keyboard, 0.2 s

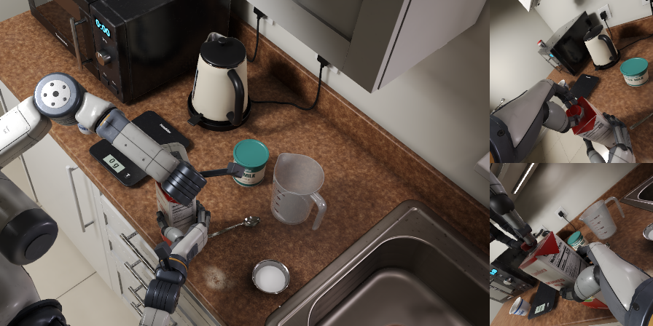R -57 1115 729, -41 20 89, 91 1 42, 61, tips 13 10 124, 21 85 125, 5 86 126, -13 88 122, -27 88 110. L -61 1001 734, -5 98 18, 29 19 -94, 20, tips 15 -29 125, 24 -64 125, 6 -64 125, -10 -43 56, -22 -41 51. Camera 1248, 7 79 61, 100 -8 0

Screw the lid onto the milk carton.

R> x15 L> f1 w1 k3 l1 x15
